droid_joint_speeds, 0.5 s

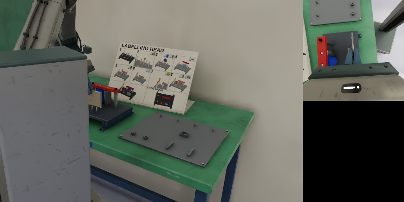R joints 51 37 22 94 -38 75 -34, 398 -358 123, -47 -18 -86, -36 93 0, 3. Torso joints 532. Base. Camera -563 118 497, 72 -60 -36, -62 -78 5

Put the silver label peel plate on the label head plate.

[0.02, -0.02, -0.01, 0.04, -0.01, -0.03, -0.01, 1.00, 0.000, 0.000, 0.000, 0.000]
